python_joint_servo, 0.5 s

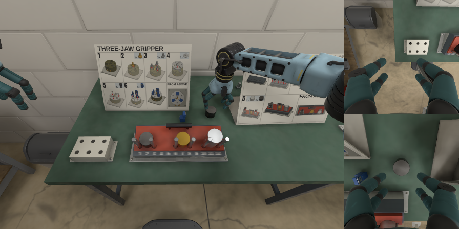R joints 100 29 -113 70 -75 76 -54, 576 -187 96, 0 0 -100, 1 -100 0, 62, tips 19 -39 131, 19 39 131, -19 39 131, -19 -39 131. L joints 111 81 -83 103 -80 115 -65, 399 414 290, 0 0 -100, 0 -100 0, 61, tips 19 39 131, 19 -39 131, -19 -39 131, -19 39 131. Torso joints 739. Base. Head 0 50. Camera 131 1 554, 64 0 -77, 0 -100 0
right.servo_j([1.751, 0.504, -1.975, 1.217, -1.307, 1.333, -0.934])
right.gripper.move(0.062)
right.move_thumb(0.019, -0.039, 0.131)
right.move_index(0.019, 0.039, 0.131)
right.move_middle(-0.019, 0.039, 0.131)
right.move_ring(-0.019, -0.039, 0.131)
left.servo_j([1.936, 1.406, -1.456, 1.795, -1.394, 2.014, -1.140])
left.gripper.move(0.061)
left.move_thumb(0.019, 0.039, 0.131)
left.move_index(0.019, -0.039, 0.131)
left.move_middle(-0.019, -0.039, 0.131)
left.move_ring(-0.019, 0.039, 0.131)
torso.move(0.739)
base.move(0.000, 0.000, 0.000)
head.move(0.000, 0.872)

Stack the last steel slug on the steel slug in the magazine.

right.servo_j([1.703, 0.498, -1.988, 1.211, -1.329, 1.285, -0.925])
right.gripper.move(0.061)
left.servo_j([1.934, 1.406, -1.456, 1.796, -1.394, 2.012, -1.138])
left.move_index(0.019, -0.039, 0.132)
left.move_ring(-0.019, 0.038, 0.131)
